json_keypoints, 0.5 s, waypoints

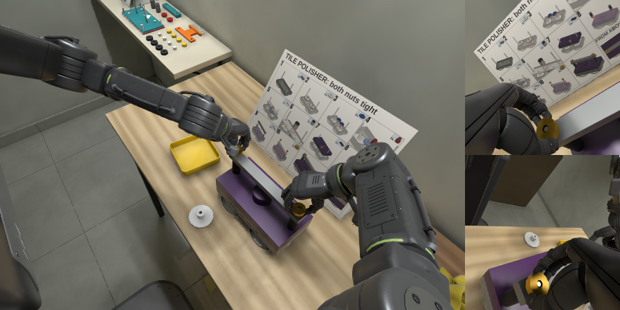R 506 -99 171, 0 0 -100, -56 83 0, 22, tips 13 22 104, 21 57 106, 5 56 106, -9 36 47, -18 35 43. L 497 114 171, 0 0 -100, -98 -21 0, 22, tips 12 -22 104, 21 -57 105, 5 -57 105, -8 -36 47, -18 -35 42. Base. Camera 213 -239 724, 38 49 -79, 80 -60 0
{"right": {"points": [506.0, -99.2, 290.7, 517.4, -116.5, 170.6, 494.0, -81.5, 170.7], "thumb": [12.5, 21.9, 103.9], "index": [20.6, 56.8, 105.6], "middle": [4.9, 56.5, 105.5], "ring": [-8.7, 35.7, 47.3], "little": [-18.1, 35.4, 43.2]}, "left": {"points": [496.6, 113.1, 290.9, 476.0, 109.1, 170.9, 517.2, 117.9, 170.9], "thumb": [12.2, -22.1, 104.1], "index": [20.7, -56.8, 105.4], "middle": [4.8, -56.9, 104.8], "ring": [-8.2, -35.7, 47.1], "little": [-18.4, -35.3, 42.3]}, "base": [0.0, 0.0, 0.000]}

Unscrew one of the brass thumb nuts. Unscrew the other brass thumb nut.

{"right": {"points": [503.3, -99.4, 292.0, 514.1, -120.4, 172.2, 496.5, -79.5, 171.8], "thumb": [12.6, 20.7, 104.0], "index": [20.4, 58.0, 105.6], "middle": [4.9, 57.5, 105.5], "ring": [-9.1, 36.0, 47.0], "little": [-17.8, 35.4, 43.1]}, "left": {"points": [501.9, 112.9, 292.3, 474.4, 112.6, 173.4, 519.1, 113.8, 171.5], "thumb": [11.7, -20.1, 104.3], "index": [20.9, -57.9, 105.5], "middle": [4.9, -58.0, 104.8], "ring": [-8.3, -35.5, 47.4], "little": [-18.2, -35.4, 41.9]}, "base": [-0.1, 0.0, 0.000]}
